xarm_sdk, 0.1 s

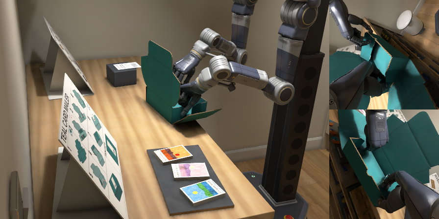R 436 -23 904, 20 -19 -96, 86 51 8, 30, tips 15 24 124, 24 69 125, 6 70 124, -10 40 65, -21 39 58. L 492 173 877, 50 17 -85, -10 99 13, 0, tips 15 -43 123, 16 -55 126, 6 -45 63, -10 -43 56, -22 -41 51. Base. Camera 970 1481 1544, -27 -86 -43, -96 28 3
right.set_servo_cartesian([436.1, -23.2, 903.8, 175.0, 15.4, 119.3])
right.set_gripper_position(268)
right.move_thumb(15.0, 24.2, 124.2)
right.move_index(23.5, 68.9, 125.0)
right.move_middle(5.8, 69.9, 124.5)
right.move_ring(-9.7, 40.0, 64.9)
right.move_little(-20.9, 39.4, 58.4)
left.set_servo_cartesian([491.7, 172.8, 876.9, 171.0, 30.6, -178.6])
left.set_gripper_position(0)
left.move_thumb(15.3, -43.0, 123.5)
left.move_index(16.2, -54.8, 125.5)
left.move_middle(6.5, -44.9, 62.8)
left.move_ring(-9.9, -42.9, 55.7)
left.move_little(-21.7, -41.4, 51.2)
base.move(0.0, 0.0, 0.0)

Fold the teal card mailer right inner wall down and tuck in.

right.set_servo_cartesian([437.1, -23.2, 903.0, 175.2, 15.3, 119.3])
right.set_gripper_position(257)
right.move_thumb(15.2, 25.6, 123.8)
right.move_index(23.5, 69.0, 125.0)
right.move_middle(5.8, 69.4, 124.6)
right.move_ring(-9.8, 39.9, 64.9)
right.move_little(-20.6, 39.4, 58.4)
left.set_servo_cartesian([489.8, 172.2, 865.1, 170.7, 29.2, -179.0])
left.move_thumb(18.8, -72.5, 108.4)
left.move_index(22.3, -23.9, 109.0)
left.move_middle(6.5, -44.9, 62.6)
left.move_ring(-10.0, -43.1, 55.3)
left.move_little(-21.0, -40.5, 52.0)
